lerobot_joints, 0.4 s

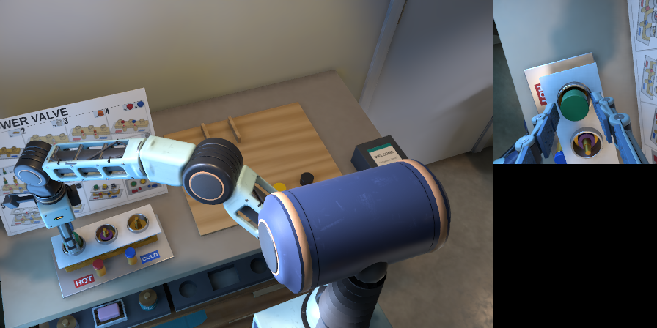R joints -41 49 19 60 -15 72 -34, 431 492 119, 0 0 -100, 100 4 0, 49. Torso joints 348. Base. Camera -262 390 1193, 55 -27 -79, -39 -92 5
{"j1.pos": -41.5, "j2.pos": 49.3, "j3.pos": 18.8, "j4.pos": 60.3, "j5.pos": -15.0, "j6.pos": 72.3, "j7.pos": -33.7, "grip.pos": 35, "t1.pos": 347.8, "forward.pos": 0.0, "left.pos": 0.0, "turn_left.pos": 0.0}

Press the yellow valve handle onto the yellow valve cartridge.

{"j1.pos": -40.3, "j2.pos": 46.5, "j3.pos": 19.2, "j4.pos": 61.9, "j5.pos": -14.5, "j6.pos": 73.5, "j7.pos": -34.5, "grip.pos": 39, "t1.pos": 347.8, "forward.pos": -0.1, "left.pos": -0.1, "turn_left.pos": 0.0}
